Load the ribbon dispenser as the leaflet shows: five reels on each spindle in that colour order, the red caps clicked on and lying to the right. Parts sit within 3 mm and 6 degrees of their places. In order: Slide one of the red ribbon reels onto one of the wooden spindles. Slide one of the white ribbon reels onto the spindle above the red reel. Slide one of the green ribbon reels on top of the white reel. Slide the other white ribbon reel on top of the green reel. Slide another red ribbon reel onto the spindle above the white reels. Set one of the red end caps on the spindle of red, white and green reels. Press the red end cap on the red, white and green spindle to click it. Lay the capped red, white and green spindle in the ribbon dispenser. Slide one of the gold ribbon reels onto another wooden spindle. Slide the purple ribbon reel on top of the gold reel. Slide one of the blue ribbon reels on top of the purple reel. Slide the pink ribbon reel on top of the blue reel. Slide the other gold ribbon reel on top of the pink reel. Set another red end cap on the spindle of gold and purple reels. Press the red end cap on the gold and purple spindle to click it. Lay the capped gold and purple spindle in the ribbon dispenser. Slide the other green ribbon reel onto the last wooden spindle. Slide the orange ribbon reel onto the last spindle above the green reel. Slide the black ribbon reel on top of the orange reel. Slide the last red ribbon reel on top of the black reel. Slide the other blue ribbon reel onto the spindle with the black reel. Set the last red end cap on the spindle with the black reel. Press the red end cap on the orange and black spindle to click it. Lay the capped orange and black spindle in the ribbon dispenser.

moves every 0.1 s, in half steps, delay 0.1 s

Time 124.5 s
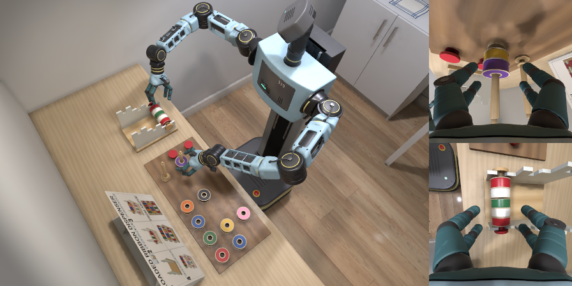C559 R445792490501591459423475442066t519459631i519541631m481541631r481458631e496733569 L481806409440577522466500406072t519544631i519455631m481456631r481544631e577732371

L551490392500484500500
L530492398500486500500
L515496413500488500500
L507496429500490500500
L503500431500490500500
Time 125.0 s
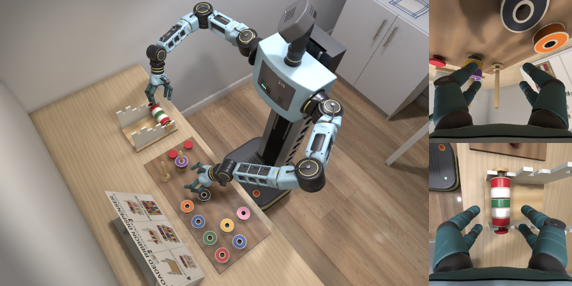C559 R445792490501591459423475442066t519459631i519541631m481541631r481458631e496732569 L489804389438577516475500403072t519544631i519455631m481456631r481544631e591730363

L504502416500488500500
L504510397500488500500
L510516381500488500500
L515524375499490502500
L522532378499492502500
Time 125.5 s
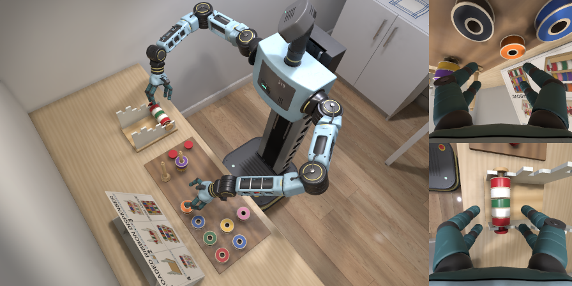C559 R445792490501591459423475442066t519459631i519541631m481541631r481458631e496732569 L490806369437577511483501402072t519544631i519455631m481456631r481544631e594733362

L524536392499494502500
L522532415
L517524443500496500500
L512514470
hold
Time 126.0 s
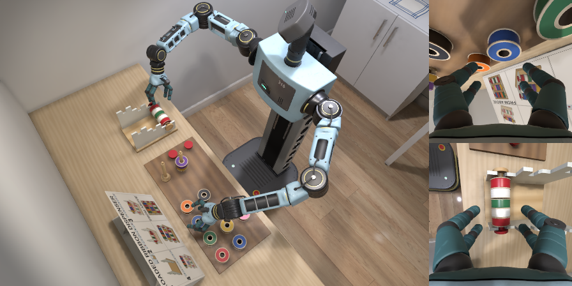C559 R445792490501591459423475442066t519459631i519541631m481541631r481458631e496732569 L493812350436577509486500401072t519544631i519455631m481456631r481544631e597741362

L503500497
L502498499
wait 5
L502498501
L501498502
hold
hold
hold
L502516501
